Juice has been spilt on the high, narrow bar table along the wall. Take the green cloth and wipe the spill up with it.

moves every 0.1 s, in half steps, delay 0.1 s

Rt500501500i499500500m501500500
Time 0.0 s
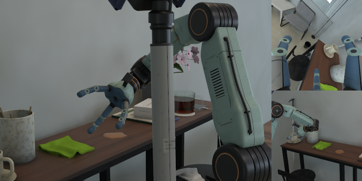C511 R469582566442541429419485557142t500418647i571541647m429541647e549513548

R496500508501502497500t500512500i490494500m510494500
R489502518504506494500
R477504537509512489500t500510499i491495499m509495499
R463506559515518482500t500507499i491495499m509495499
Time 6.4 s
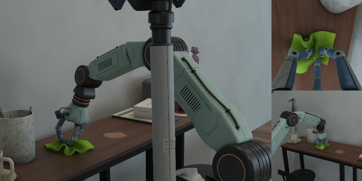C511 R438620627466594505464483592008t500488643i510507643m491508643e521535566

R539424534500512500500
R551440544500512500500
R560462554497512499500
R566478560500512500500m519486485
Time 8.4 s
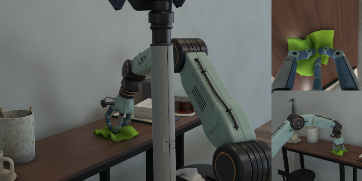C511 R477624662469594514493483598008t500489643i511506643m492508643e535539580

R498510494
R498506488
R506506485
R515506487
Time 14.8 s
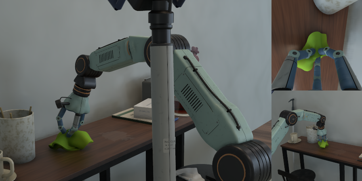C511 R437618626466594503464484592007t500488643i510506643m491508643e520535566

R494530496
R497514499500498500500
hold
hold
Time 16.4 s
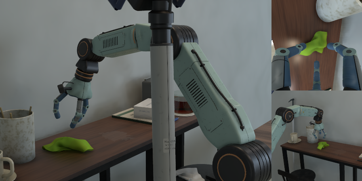C511 R443597619467594503462484591067t500459646i536521647m463521647e528525559

R547450457501500496500
R542462461
R531476473
R520486485
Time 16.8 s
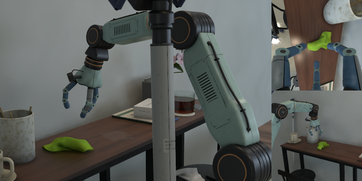C511 R452588611469595504462484591067t500459646i536521647m464521647e536517551

R508494493
hold
hold
hold
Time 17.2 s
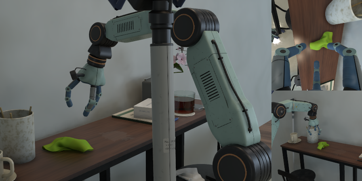C511 R453587610469595503461484591067t500459646i536521647m464521647e537517550

hold
hold
hold
hold
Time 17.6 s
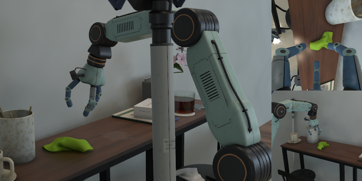C511 R453587610469595503461484591067t500459646i536521647m464521647e537517550

hold
hold
hold
hold
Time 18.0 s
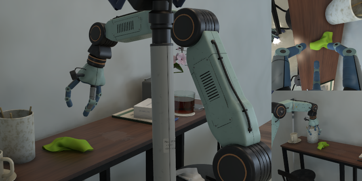C511 R453587610469595503461484591067t500459646i536521647m464521647e537517550

hold
hold
hold
hold
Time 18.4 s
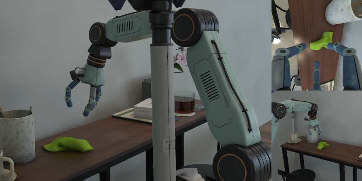C511 R453587610469595503461484591067t500459646i536521647m464521647e537517550

done
